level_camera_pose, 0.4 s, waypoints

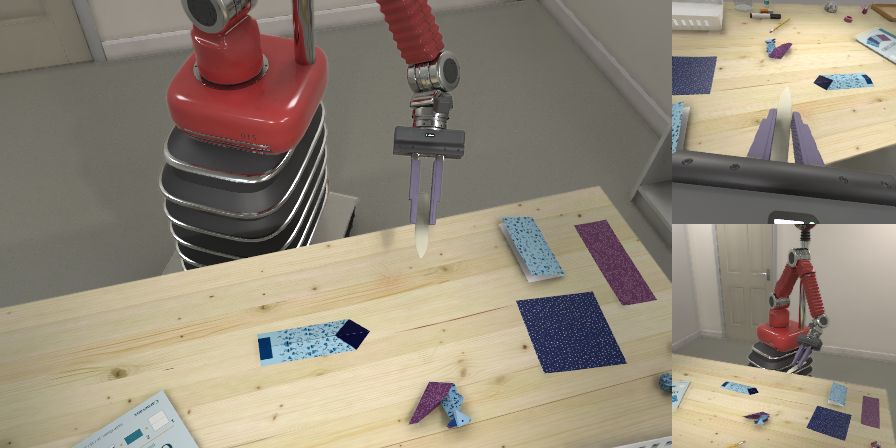R 162 872 745, -8 61 -79, -99 0 10, 24. Camera 969, 0 77 64, 100 0 0
R541718436492561421401500510024

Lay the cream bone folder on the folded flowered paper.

R578718447511561422401500486000
